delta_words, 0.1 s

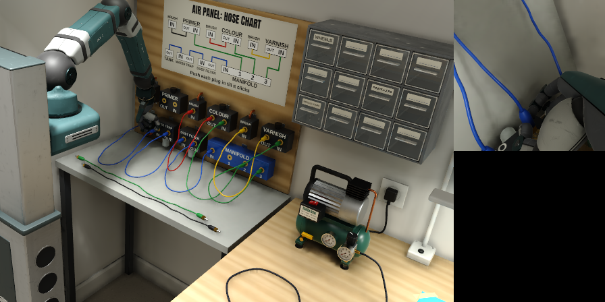R -207 819 1817, 64 77 2, -71 58 41, 2, tips 19 34 106, 20 57 108, 6 45 64. Camera 897, 4 43 90, 100 -10 0

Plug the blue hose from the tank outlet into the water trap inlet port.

R right 4 away 5 tipnear 1 ccw 1 close 2t501517490i502483489m500500500
